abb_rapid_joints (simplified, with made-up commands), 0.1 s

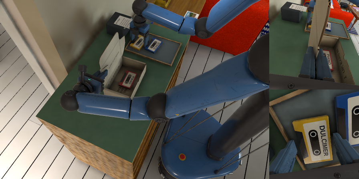R joints 1 18 83 0 -101 -78, 545 -220 26, 0 0 -100, -98 22 0, 76. L joints 14 31 61 68 -109 86, 582 136 156, -9 -92 -37, -100 9 3, 7. Torso joints 744. Base. Camera 261 594 903, 19 -49 -85, -93 -36 0
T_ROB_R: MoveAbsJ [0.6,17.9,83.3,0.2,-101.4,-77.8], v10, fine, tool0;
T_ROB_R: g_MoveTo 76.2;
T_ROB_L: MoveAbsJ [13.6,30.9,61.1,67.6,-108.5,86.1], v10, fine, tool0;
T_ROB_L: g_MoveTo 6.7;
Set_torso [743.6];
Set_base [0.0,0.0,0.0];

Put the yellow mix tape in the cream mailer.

T_ROB_R: MoveAbsJ [0.6,17.9,82.4,0.2,-100.4,-77.8], v40, fine, tool0;
T_ROB_L: MoveAbsJ [13.6,30.9,61.1,67.3,-108.5,86.2], v20, fine, tool0;
T_ROB_L: g_MoveTo 0.0;
Set_base [0.0,-0.1,0.0];
